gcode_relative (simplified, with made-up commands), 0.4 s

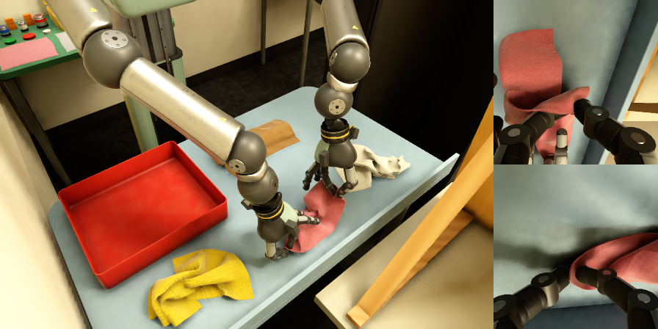R 694 -55 18, 19 24 -95, -26 95 19, 2, tips 0 -13 142, 23 93 137, 0 7 143, -23 92 138. L 682 111 91, 27 0 -96, 95 15 27, 0, tips 0 6 146, 23 -77 145, 0 -10 148, -23 -78 145. Base. Camera 984 -375 714, -58 41 -70, 60 80 -2

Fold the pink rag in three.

T1 G91 G1 X-1.0 Y2.7 Z1.2 A0.0 B0.0 C0.0 S1.8
T1 M100 (thumb) 0.0 0.2 1.4
T1 M100 (index) 0.0 -6.5 3.6
T1 M100 (middle) 0.0 1.2 1.3
T1 M100 (ring) 0.0 -3.8 1.2
